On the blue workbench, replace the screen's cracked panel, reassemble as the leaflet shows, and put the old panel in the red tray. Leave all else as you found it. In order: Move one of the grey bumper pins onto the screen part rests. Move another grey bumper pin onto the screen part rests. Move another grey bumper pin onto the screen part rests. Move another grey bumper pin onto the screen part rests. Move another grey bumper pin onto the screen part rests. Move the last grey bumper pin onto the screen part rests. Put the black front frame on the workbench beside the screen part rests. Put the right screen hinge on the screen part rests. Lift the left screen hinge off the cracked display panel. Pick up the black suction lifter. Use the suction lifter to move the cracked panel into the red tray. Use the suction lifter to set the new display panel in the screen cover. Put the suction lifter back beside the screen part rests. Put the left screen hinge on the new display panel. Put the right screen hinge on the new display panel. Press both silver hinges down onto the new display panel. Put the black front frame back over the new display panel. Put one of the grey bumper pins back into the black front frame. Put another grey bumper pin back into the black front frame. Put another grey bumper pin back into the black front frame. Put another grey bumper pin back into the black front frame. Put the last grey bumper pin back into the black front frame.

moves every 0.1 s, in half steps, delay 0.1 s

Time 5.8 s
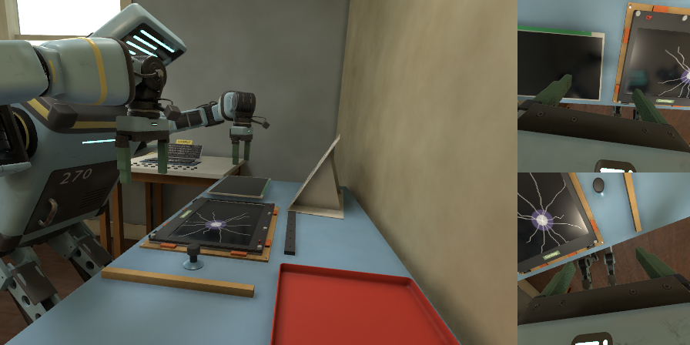C511 R439537401500600499472500404110e404496335 L486544509499600500472500404110e447502574

hold
R500496500 L500494500
R500484500e508508502 L500482500e506512498
R498466502e512510503 L500466500e512516497
R500454502500500498500e512498505 L500456502e510504493
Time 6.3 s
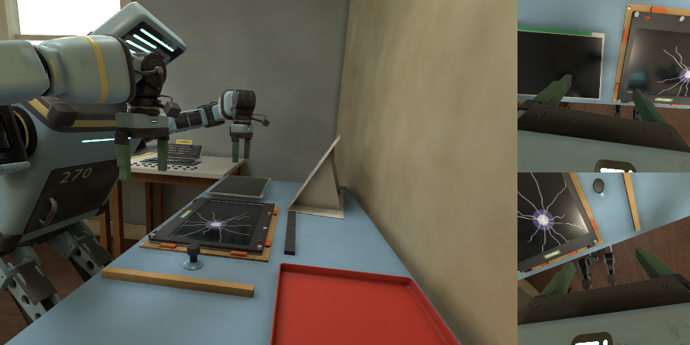C511 R439535401500600500472500404110e404497335 L485541509499600500472500404110e447503574

R500448500e508484508 L500448500500500498500e508492492
R500454500e504480506 L500454500e508486494
R500460500e502476506 L500460500e506480494
R500464500e502476506 L500464500e502480496
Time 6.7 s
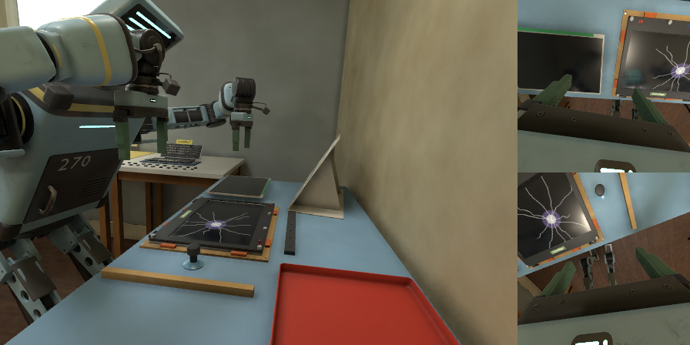C511 R439524401501600499472500404110e406494336 L485531509500600500471500404110e449502573

R500462500e502476506 L500462500e504480492
R500460500e500474506 L500458500e502476492
R500454500e500470506 L500454500e503476490
R500454500e500470508 L500456500e503478490
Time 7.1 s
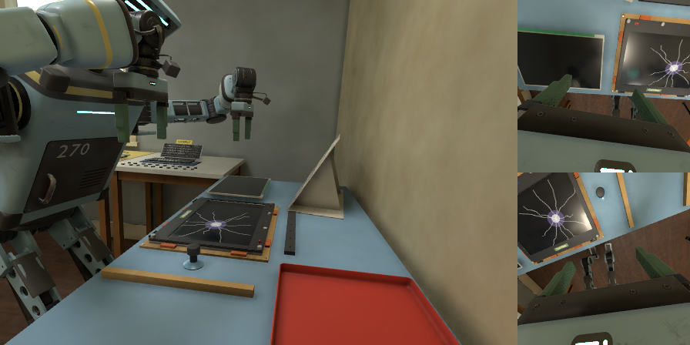C511 R439514401501600499472500404110e406487338 L485521509500600500471500404110e450496571

R500462500e500476508 L500464500e503482490
R500476502e500486506 L500476500e501488490
R502490500500500502500e502500506 L502490500500500502500e500494494
R502500500 L502500500
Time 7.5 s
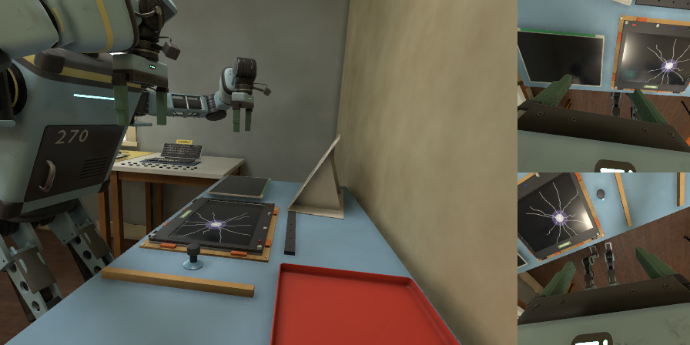C511 R439508401501600499472500404110e406484339 L486515509500600499471499404110e450493569

hold
R500498500
hold
hold
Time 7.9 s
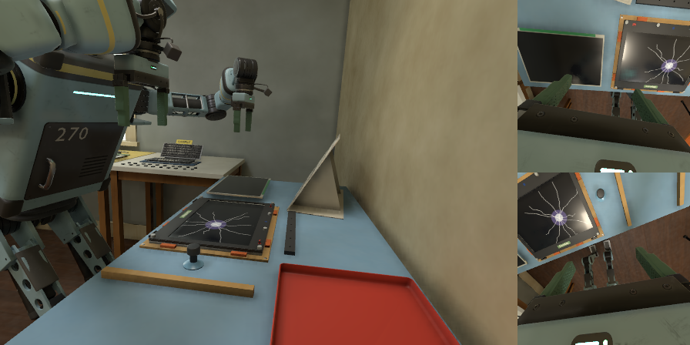C511 R439509401500600499472499404110e407484339 L486516509499600500471499404110e450493569

B507501507
B521505521
B536508536
B545510544
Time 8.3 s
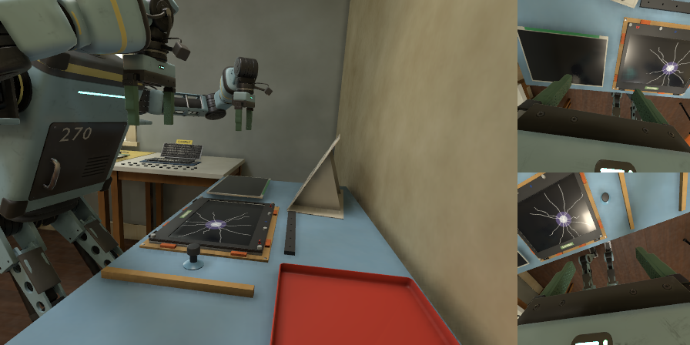C511 R446508404501600499475500403110e413484340 L488515513500600500475500403110e451493571

B543510542
B532507532
B515503515
hold
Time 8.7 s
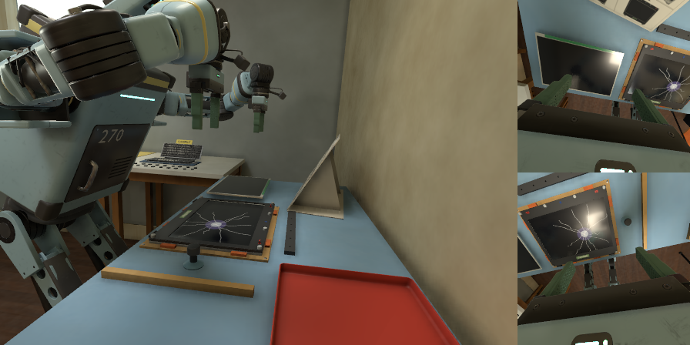C511 R471509414500600499486499401110e445484348 L501516528499600499486499401110e455493582

hold
hold
hold
hold
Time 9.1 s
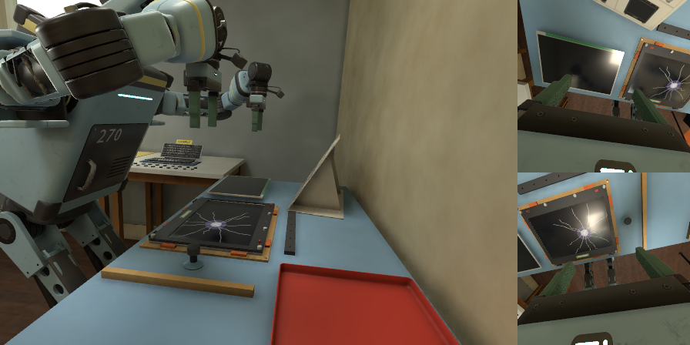C511 R469509414500600499486499401110e446484348 L499515527499600499486499401110e455493582

hold
hold
E493498
E472493
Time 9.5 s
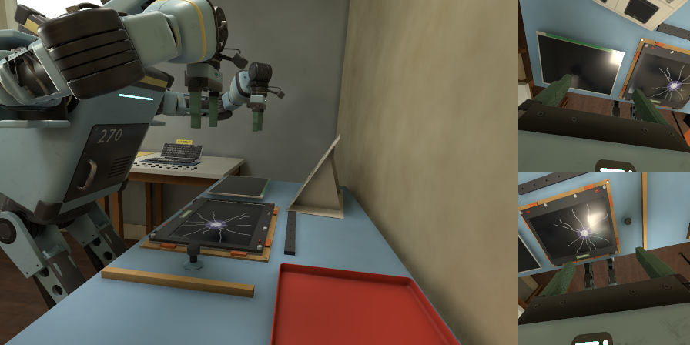C511 R469509414500600499486499401110e446484348 L499515528499600499486499401110e455493582

E446487
E430484
E436485
E459490
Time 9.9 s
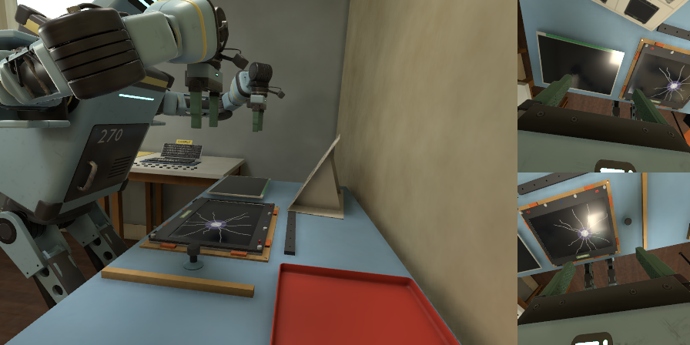C511 R470509414500600499486499401110e446484348 L499515528499600499486499401110e455493582

hold
hold
hold
hold
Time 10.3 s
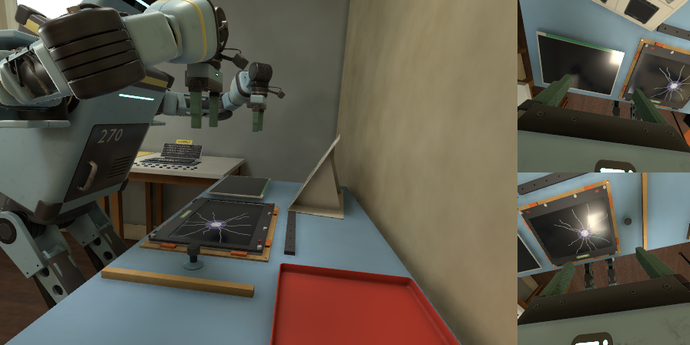C511 R470509414500600499486499401110e446484348 L499515528499600499486499401110e455493582

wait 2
R500520500500500502460e495498495 L490516490500500500460e495498505
R502542500501500506460e491496488 L477532479500500500460e488494511
R504568499500500508460e488494484 L464552467500500500460e488492511
R504584501500500510460e489496488 L456566459500500500460e492504508
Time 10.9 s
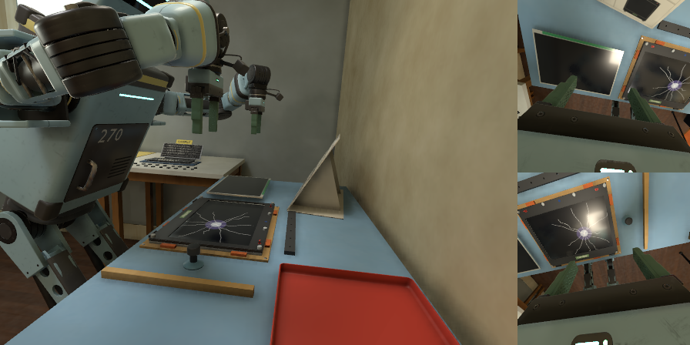C511 R470513414498600500486499401093e445484347 L497519525499600499486499401086e454492583

R504594501503500512460e494518491 L450572454500500500460e497518503
R504596501503500512460e502540498 L448572452500500500467e502526498
R504598501503500512460e504552501 L448576450e506530492
R507596503503498512465e503552503 L448574452
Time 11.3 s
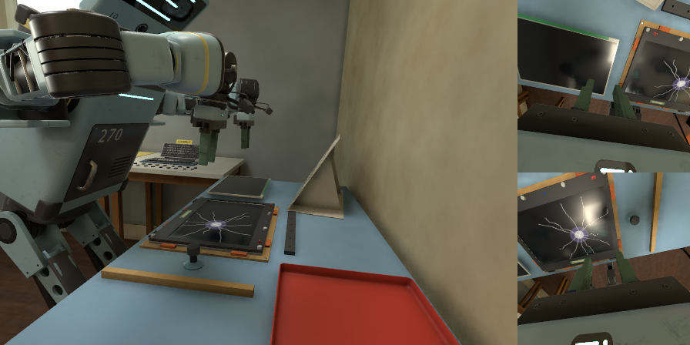C511 R471533414490599501486499401036e444488345 L487533516499600500486500401028e453495584

R507596503502498510500 L448572452
R504598501500500510500 L448574452498498500500
R504596501501500512500 L450574452
R504590501502500510500 L450572452
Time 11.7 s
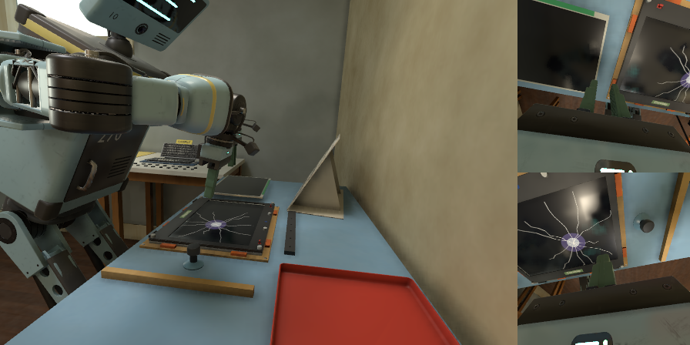C511 R472556415480598502487499401000e445502348 L474551505499600500487500401024e457505579

R504574501502500508500 L447570455
R502552502501500506500 L444568460
R500526502 L440556473
R500508500 L437540486
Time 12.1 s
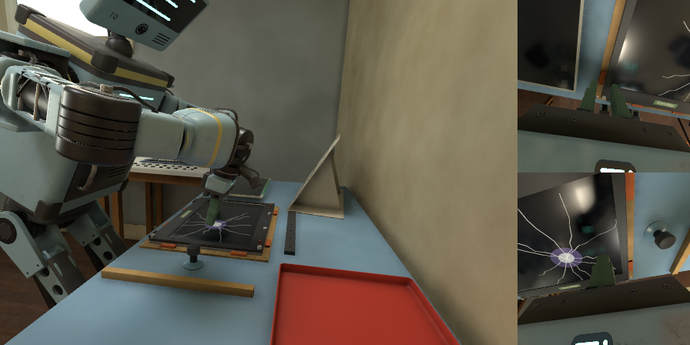C511 R473570415474596503487499401000e445509350 L462566495499600500487500401024e459515572

Re502492500 L444526498
L456518504
L476508503
Le502496502
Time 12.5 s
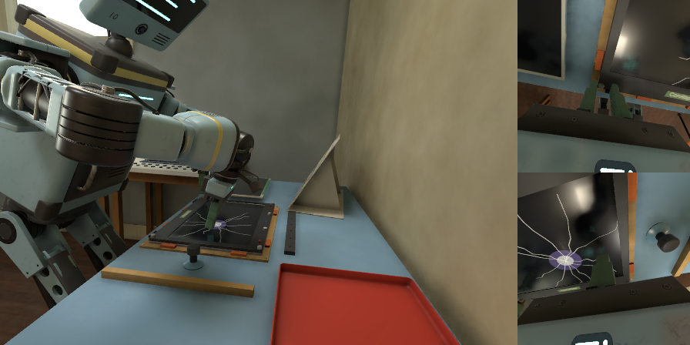C511 R473570415474597503487500401000e445508350 L452571495499600500487500401024e458518572

L498500500
hold
hold
hold
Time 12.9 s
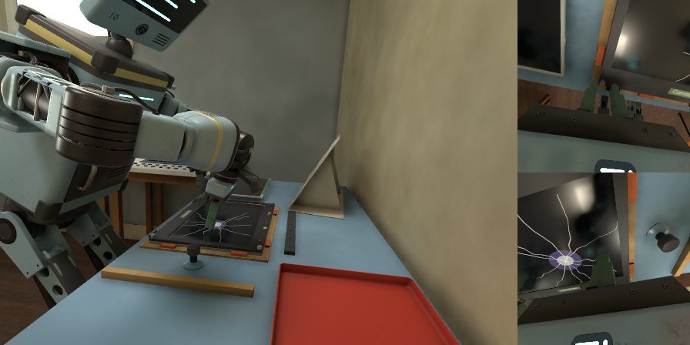C511 R473570415474597503487500401000e445508350 L451572495499600500487500401024e458518572

hold
R500520502 L500508500
R500538502 L500516502
R498542502 L499520504
R500532502 L499518504
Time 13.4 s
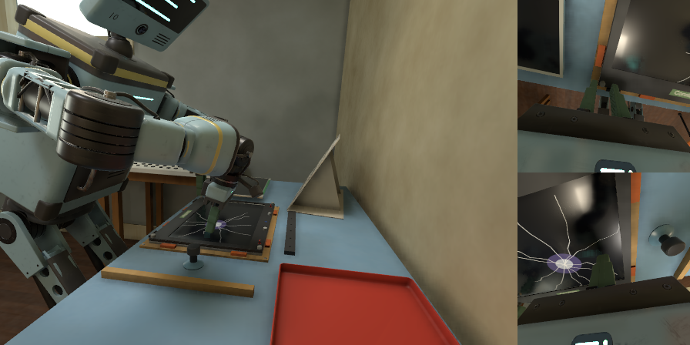C511 R473574415474597503487499401000e445510350 L451573495499600500487500401024e458519573

R500522500
L502504500
hold
hold
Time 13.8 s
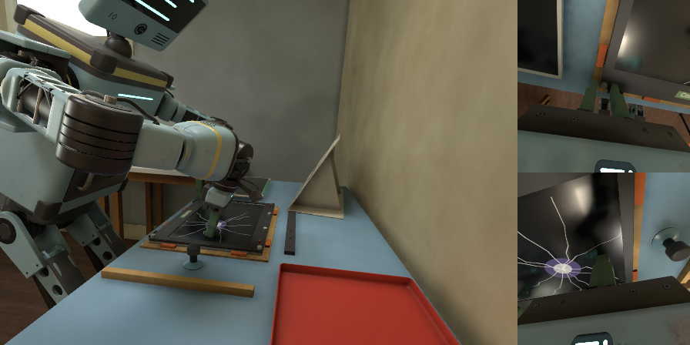C511 R473576415474597503487499401000e445511351 L450576496499600500487500401024e457520573

L502500500
hold
L504500499
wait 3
L504500499500500500476
hold
hold
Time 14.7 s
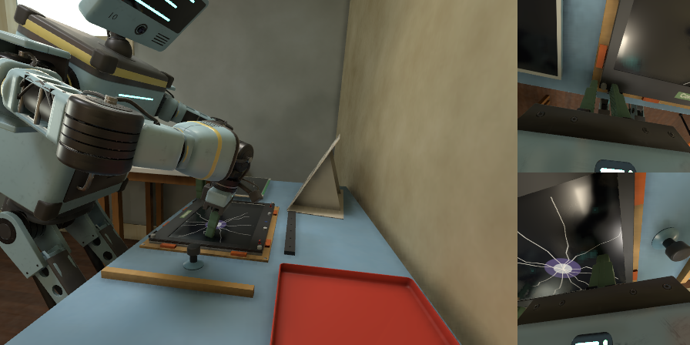C511 R473576415474597503487499401000e445511351 L451576496499600500487500401017e457520573

hold
L502496500
L502490500
L502484500
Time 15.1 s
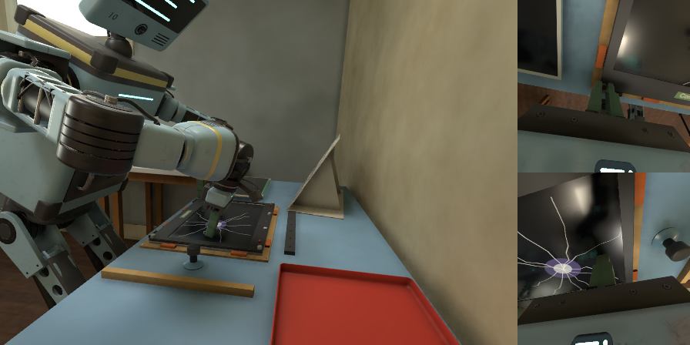C511 R473576415474597503487499401000e445511351 L451575496499600500487500401008e457520573

L502478500
L512478499
L532484497
L557486491
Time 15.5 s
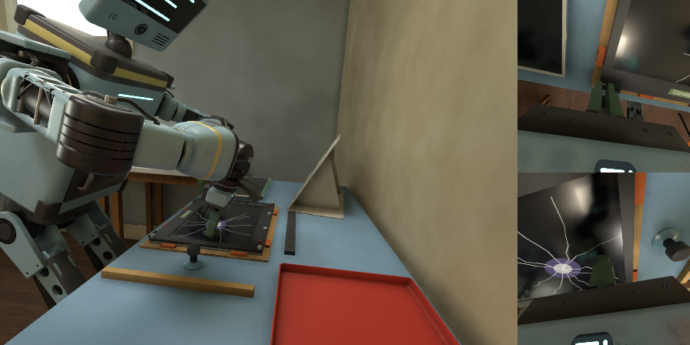C511 R473576415474597503487499401000e445511351 L453571495500600500487500401008e458517573

L582488483
L595492476e525482476
L600496473
L602500471
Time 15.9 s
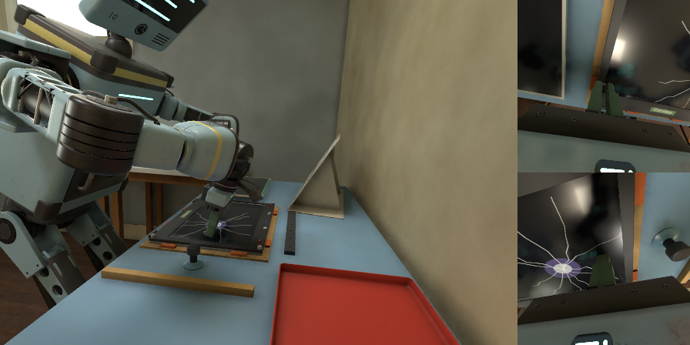C511 R473576415474597503487499401000e445511351 L469569492499600500487500401008e461515570

L602502469
L602502469
L600502469
L600502469e529490446
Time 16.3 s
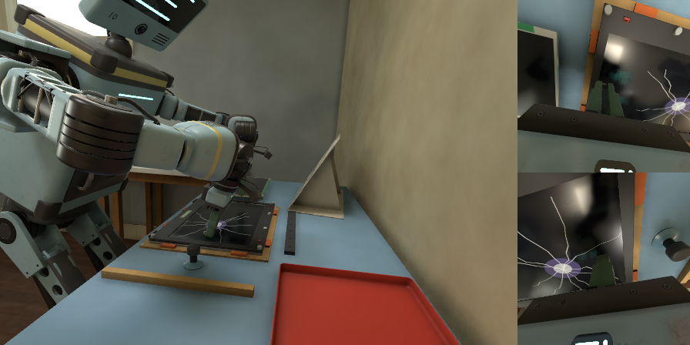C511 R473576415474597503487499401000e445511351 L491569485499600500487500401008e467514560

L600502469e530488442
L602502469e527490436
L602504469e525492429
L602502469e523490423
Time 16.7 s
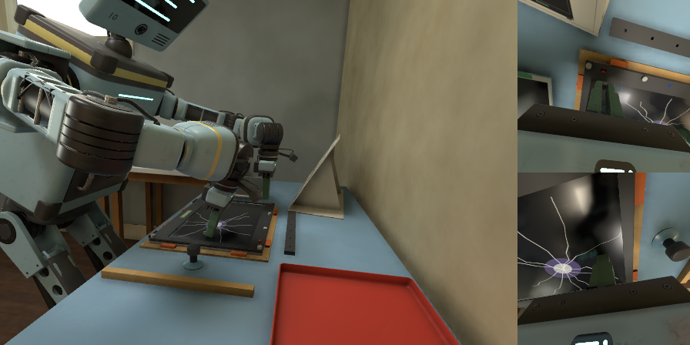C511 R473576415474597503487499401000e445511351 L514569478499600499487499401008e475511544

L598506469e520490415
L581512475
L552528484
L525532492
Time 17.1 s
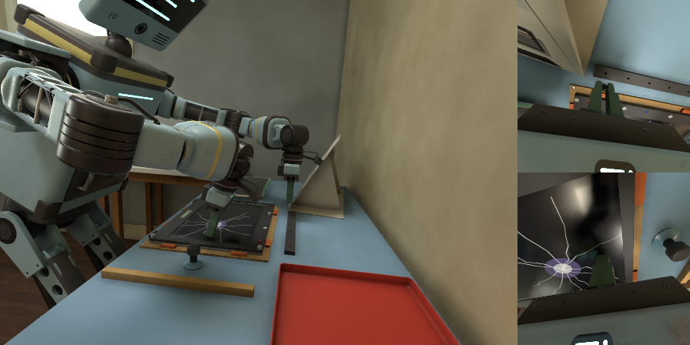C511 R473576415474597503487500401000e445511351 L529571473499600499487499401008e477510531

L508520498
hold
hold
hold
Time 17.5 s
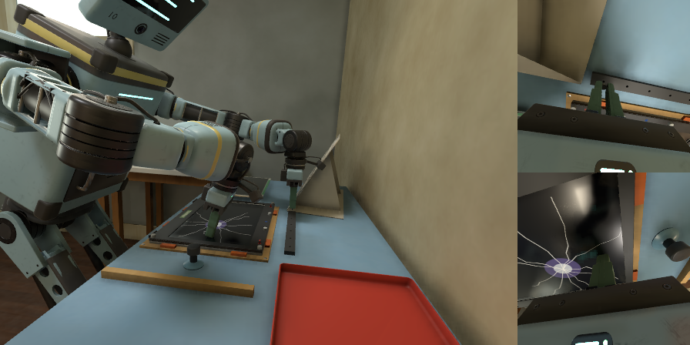C511 R473576415474597503487499401000e445511351 L531574472500600499487499401008e477511527

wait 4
L504502499
L504504499
hold
hold
hold
L502512500
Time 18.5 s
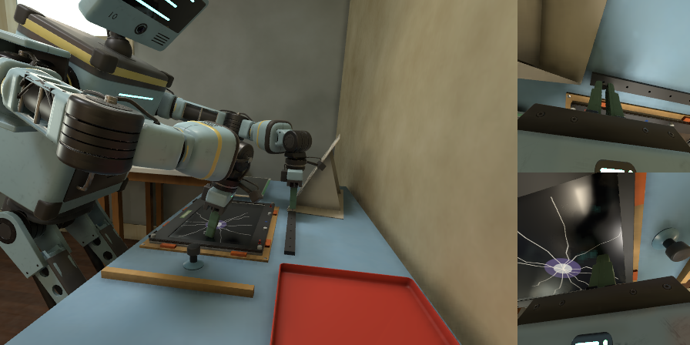C511 R473576415474597503487499401000e445511351 L531574472500600499487499401008e477512527

L502522500
L502526500
L502520500
L502514500
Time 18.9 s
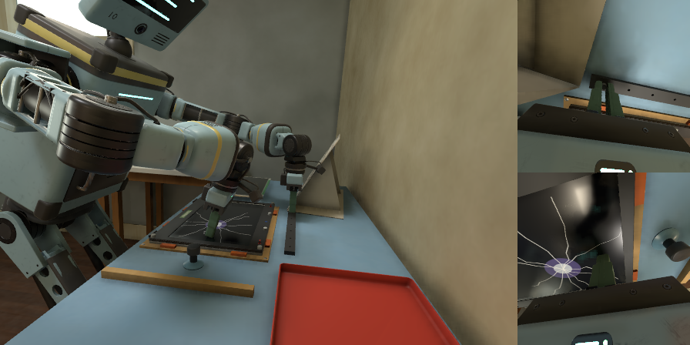C511 R473576415475597503487500401000e445511351 L531578472500600500487499401008e477513526

hold
hold
L502506500500500502515
hold
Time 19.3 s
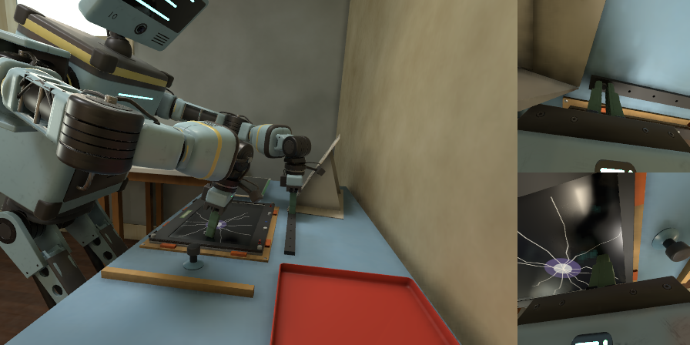C511 R473576415475597503487499401000e445511351 L531578472500600499487499401009e477514526

L502504500
hold
L502490500
L502474500
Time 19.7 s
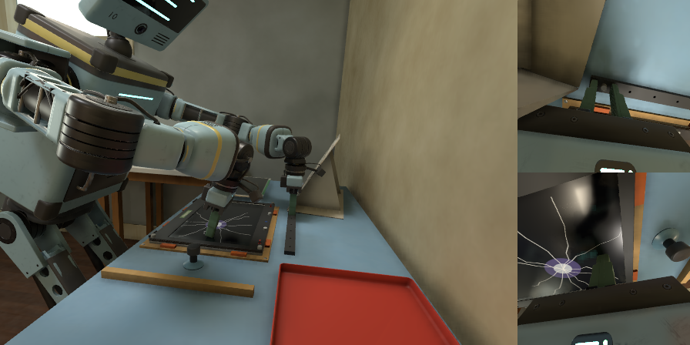C511 R473576415474597503487500401000e445511351 L531578472499600500487500401023e477514526

L495462507
L480460521
L462470539e495488575
L445486554500500500500
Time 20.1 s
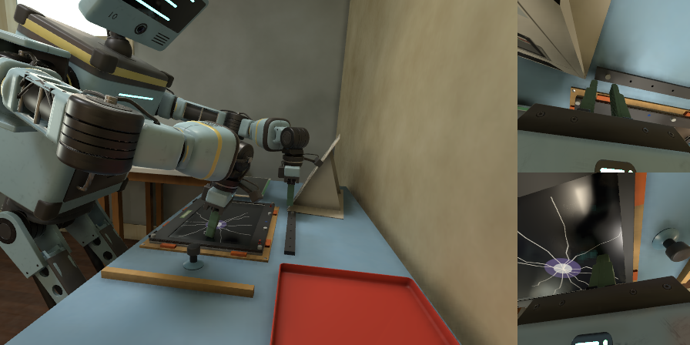C511 R473576415474597503487500401000e445511351 L528571475499600500487499401023e477511531

L441506557
L451520546
L468530532
L487534513
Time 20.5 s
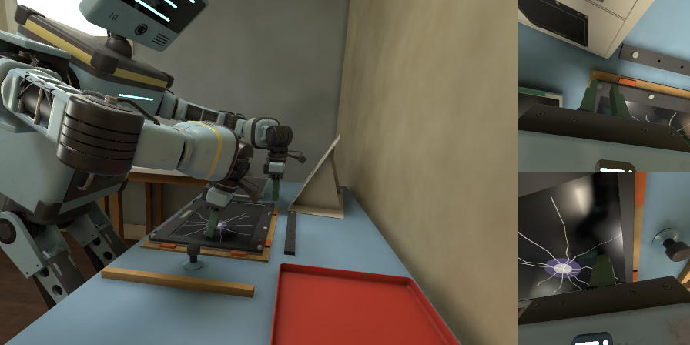C511 R473576415475597503487499401000e445511351 L516573486500600500487499401023e472513550

L498528502
hold
hold
L502502500
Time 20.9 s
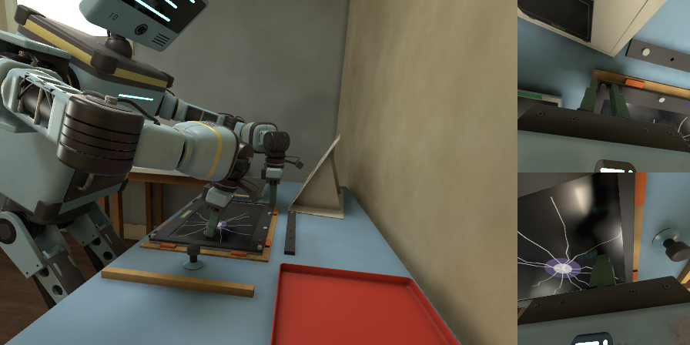C511 R473576415475597503487500401000e445511351 L515576487499600500487500401023e472515550

hold
L502502500500500500476
hold
hold
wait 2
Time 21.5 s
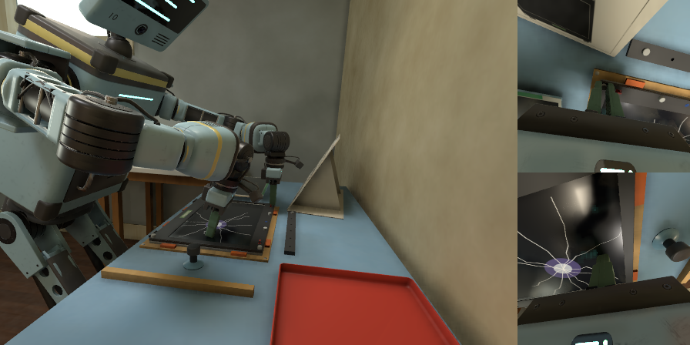C511 R473576415475597503487500401000e445511351 L515576487500600500487500401008e472515550

hold
L502498498
L502492500
L502484500
L502478498
L506474490
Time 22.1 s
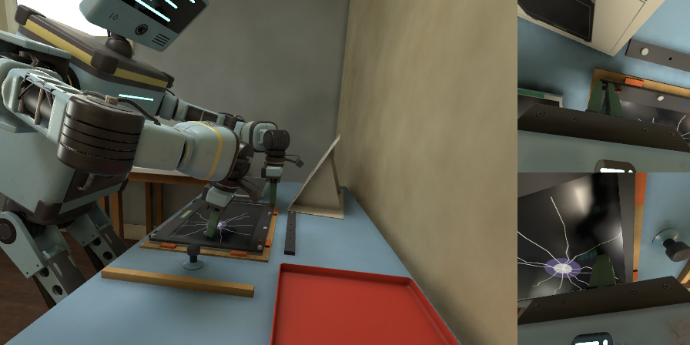C511 R473576415474597503487500401000e445511351 L515574487500600500487500401008e472514550

L514478478
L527482455
L541492427e524488419
L549502409e525488392
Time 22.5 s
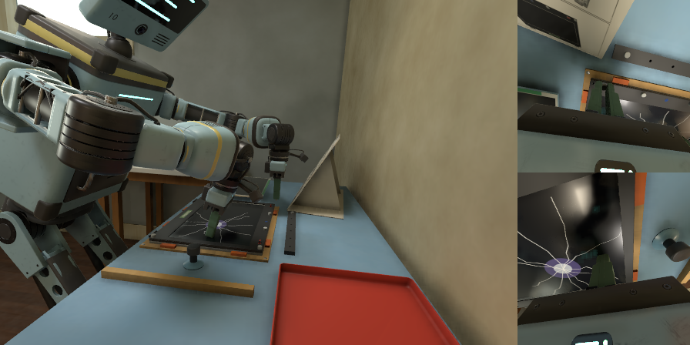C511 R473576415475597503487499401000e445511351 L520569477499600499487499401008e476511540

L553504402e517488377
L545514418
L529528446
L515532476
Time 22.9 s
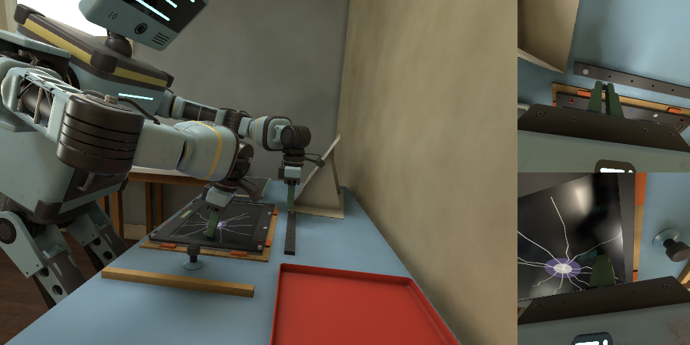C511 R473576415475597503487500401000e445511351 L529572461499600500487500401008e478510518

L509520494
hold
hold
hold
hold
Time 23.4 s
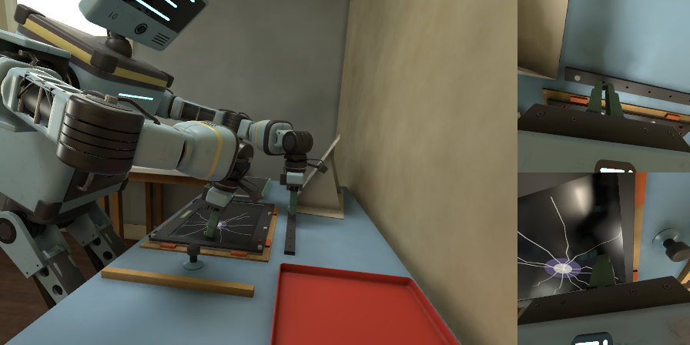C511 R473576415475597503487500401000e445511351 L530574460500600500487500401008e477511516

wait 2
L500512500
L498522500
L498526500
L502520500
L502514500
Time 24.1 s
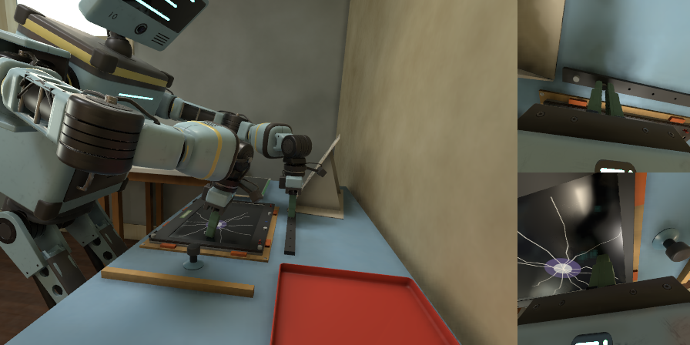C511 R473576415475597503487500401000e445511351 L529578460500600500487500401008e477513516

hold
hold
L502502500500500500516
hold
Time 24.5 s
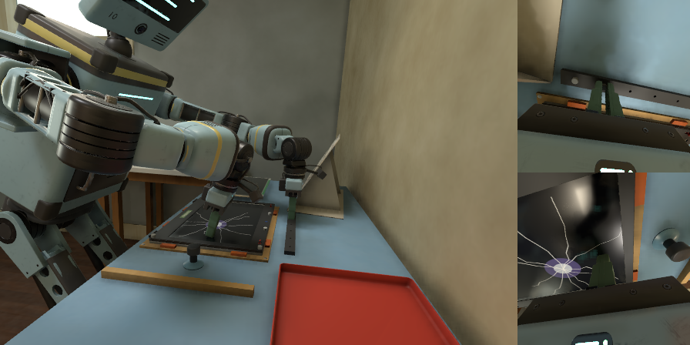C511 R473576415475597503487500401000e445511351 L529579460500600500487500401009e477514516

hold
hold
L502498500
L502480500
L498462498
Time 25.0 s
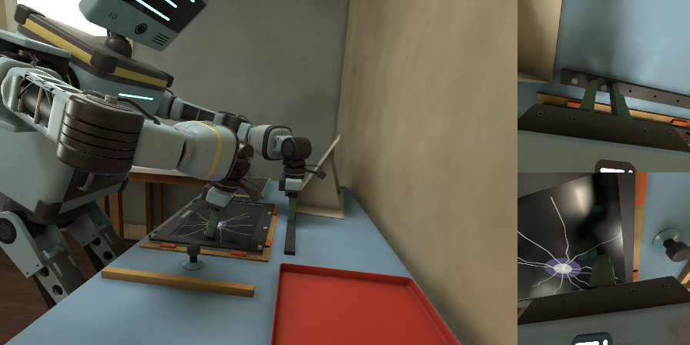C511 R473576415475597503487500401000e445511351 L529579460500600500487500401024e477514516

L470458496
L437470496e504494552
L421492497e500506553
L423514497e495516540
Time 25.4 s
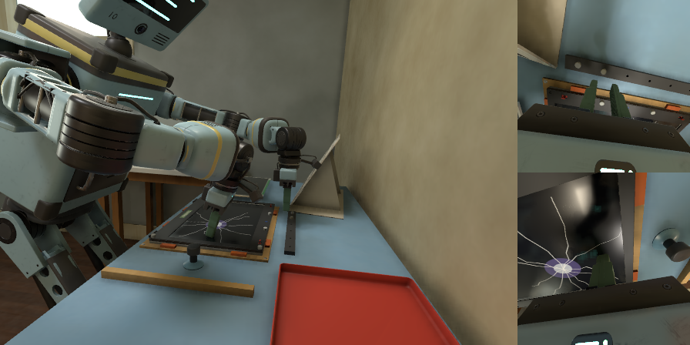C511 R473576415475597503487500401000e445511351 L520570459500600500487500401024e478512525

L452530497
L483536498
L500526498
hold
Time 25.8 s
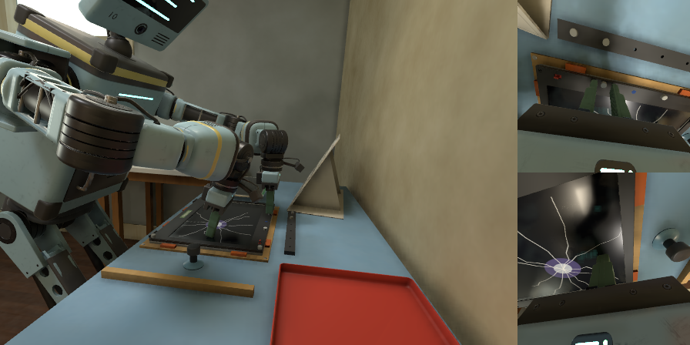C511 R473576415475597503487500401000e445511351 L512575459500600500487500401024e476515528

L502502500
hold
hold
hold
L502502500500500500476
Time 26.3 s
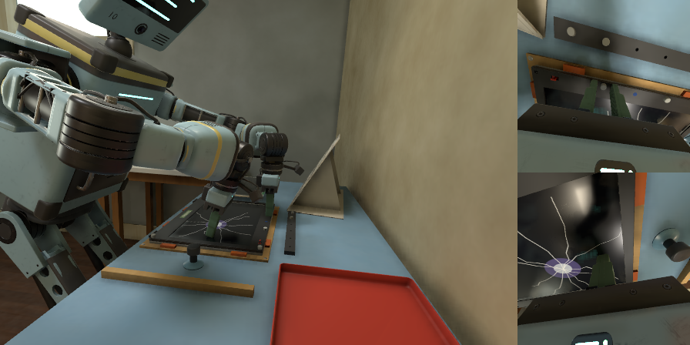C511 R473576415475597503487500401000e445511351 L511576459500600500487500401024e476515528

hold
hold
hold
L502498498
L502492498
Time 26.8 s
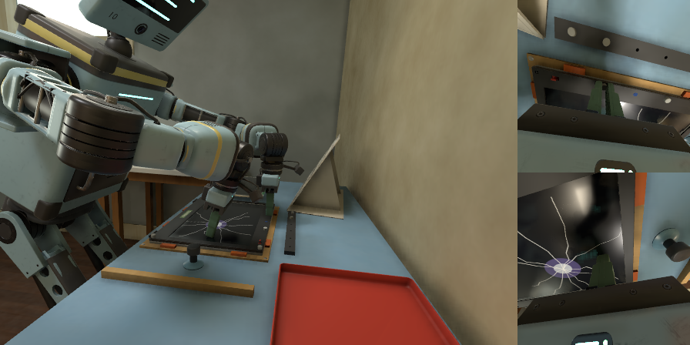C511 R473576415475597503487500401000e445511351 L512576459500600500487500401008e476515528

L502484498
L502476498
L505474497
L511478495
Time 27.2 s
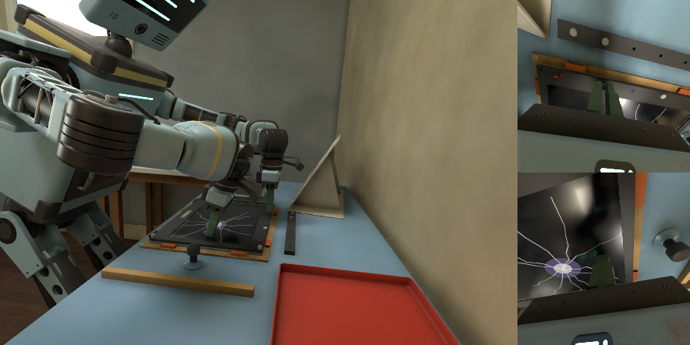C511 R473576415475597503487500401000e445511351 L512572459500600499487499401008e477514528

L527484484
L548494467
L562502455
L567508452
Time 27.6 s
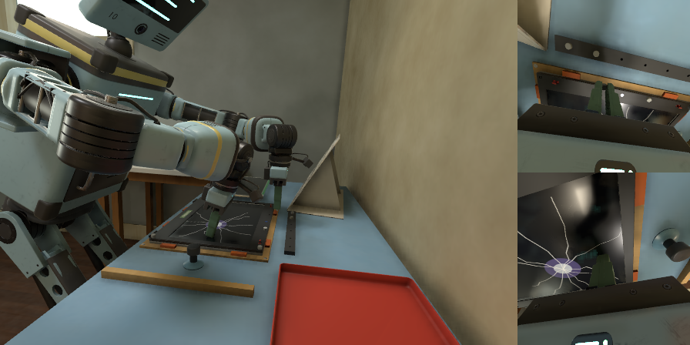C511 R473576415475597503487500401000e445511351 L520570453499600500487499401008e477511517

L555516463
L532526480
L513526493
L506516499
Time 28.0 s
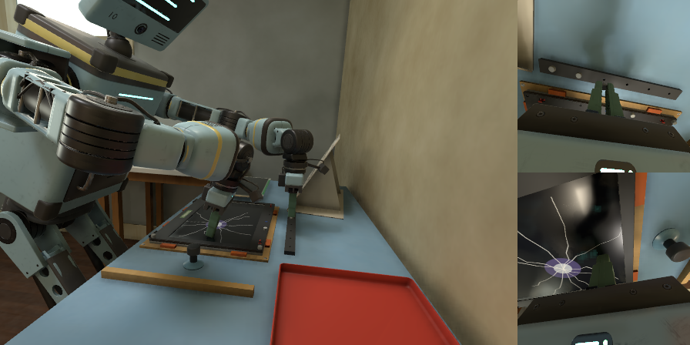C511 R473576415475597503487500401000e445511351 L527573448500600500487500401008e476510505

hold
hold
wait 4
L500512500
L498522500
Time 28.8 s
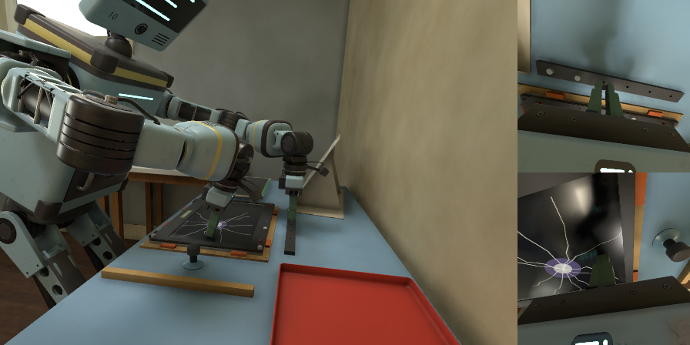C511 R473576415475597503487500401000e445511351 L528574447500600499487499401008e475511504

L500526500
L502520500
L502512500
L502506500
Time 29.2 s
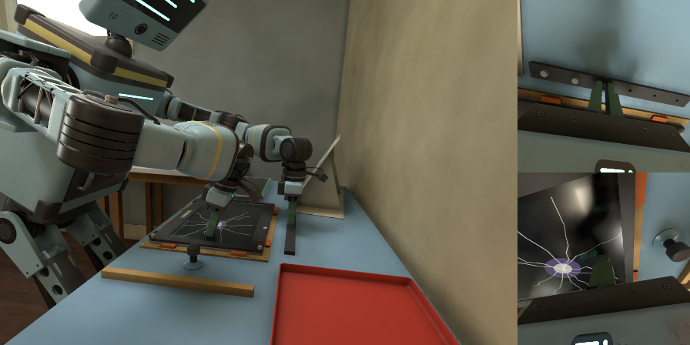C511 R473576415475597503487500401000e445511351 L527579448500600499487499401008e475513503

hold
hold
L502502500500500502516
hold
L502502500500500500500
